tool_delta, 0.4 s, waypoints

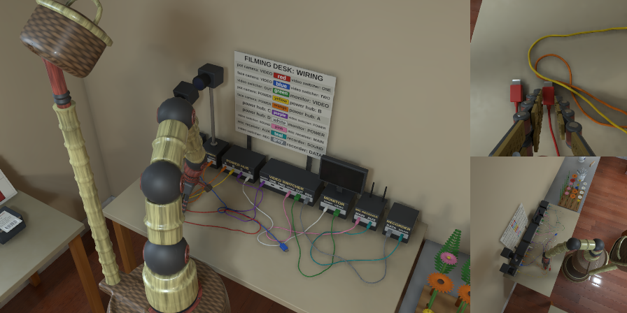R -237 1375 1391, -29 95 9, 31 0 95, 19. Base. Camera 2271, -1 63 78, 100 1 0

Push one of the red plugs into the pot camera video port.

R531518436495500514481 B500500500
